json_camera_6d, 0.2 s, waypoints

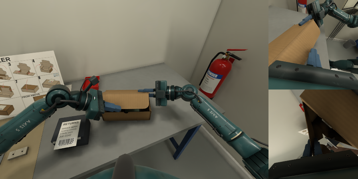R 31 15 544, -95 0 32, 4 99 12, 8. L -69 78 466, 78 28 56, 29 62 -73, 0. Base. Head -4 41. Camera 1354, 0 -76 -66
{"right": {"position": [0.031, 0.015, 0.544], "rotation": [0.319, -0.127, 0.939, 0.040, 0.992, 0.121], "gripper": 0.008}, "left": {"position": [-0.069, 0.078, 0.466], "rotation": [0.552, -0.729, -0.405, 0.291, 0.623, -0.726], "gripper": 0.000}, "base": [0.000, 0.000, 0.000], "head": [-0.069, 0.715]}

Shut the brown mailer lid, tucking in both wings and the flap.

{"right": {"position": [0.031, 0.015, 0.544], "rotation": [0.319, -0.132, 0.939, 0.040, 0.991, 0.126], "gripper": 0.000}, "left": {"position": [-0.071, 0.077, 0.482], "rotation": [0.544, -0.745, -0.387, 0.333, 0.614, -0.716], "gripper": 0.000}, "base": [0.000, 0.000, 0.000], "head": [-0.070, 0.714]}
